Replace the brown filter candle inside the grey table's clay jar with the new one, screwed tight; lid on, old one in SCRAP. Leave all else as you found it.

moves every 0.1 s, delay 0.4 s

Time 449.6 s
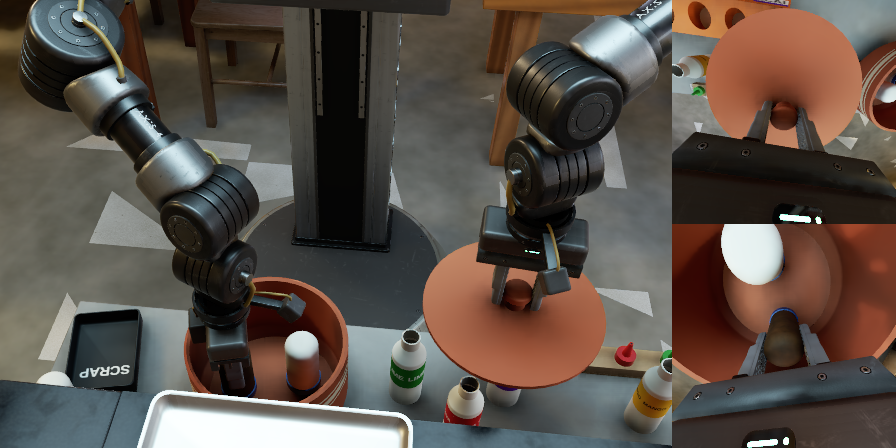C548 R467725385501600500524500403043e429625423 L554686383500600500402500522033e600593415

R500500500499441501500e501501501
R500500500499441500500e501499500
R500500500499439500500e499502500
R500500500499440500500e498501501
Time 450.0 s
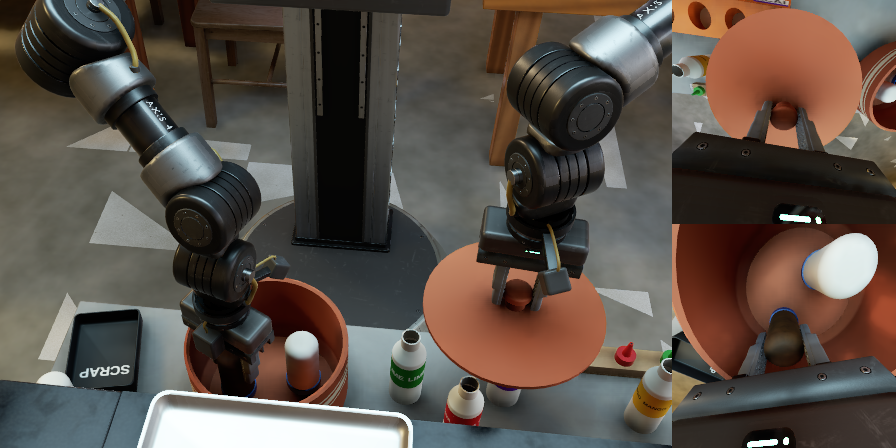C548 R467725385501600501588500452043e432619422 L554686383500600500402500522033e600593415

R500500500499441500500e500500500
R500500500499440500500e501498500
R500500500499440500500e499501500
R500500500499440500500e498502500
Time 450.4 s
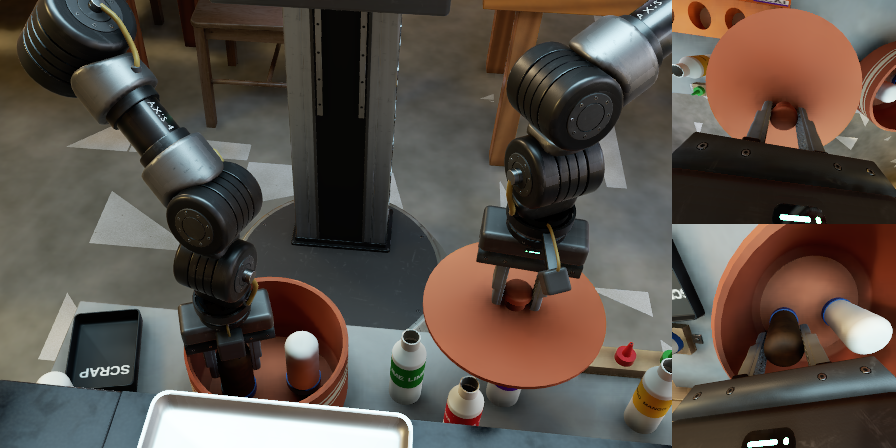C548 R467724385500600501595500533043e432619422 L554686383500600500402500522033e600593415

R500500501499440499500e497501499
R500500501499440499500e497501499
R501500501500439499500e499498501
R501500501500440499500
